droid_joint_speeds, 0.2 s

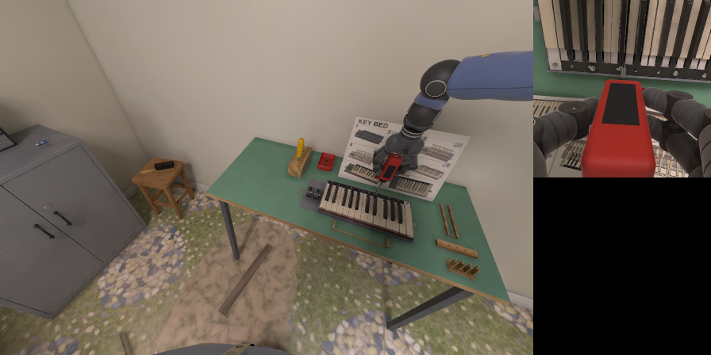R joints 118 45 -126 104 -68 6 69, 800 -353 185, 16 -5 -99, 22 97 -2, 36, tips 0 -30 176, 15 28 177, -15 28 177. Torso joints 687. Base. Camera 132 2 704, 71 14 -69, 19 -98 -1

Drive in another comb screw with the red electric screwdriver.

[0.00, 0.00, 0.00, -0.02, 0.00, 0.00, -0.02, 0.86, 0.000, 0.000, 0.000, 0.000, 0.000, 0.000, 0.000, 0.000, 0.000, 0.000, 0.000, 0.000, 0.00]
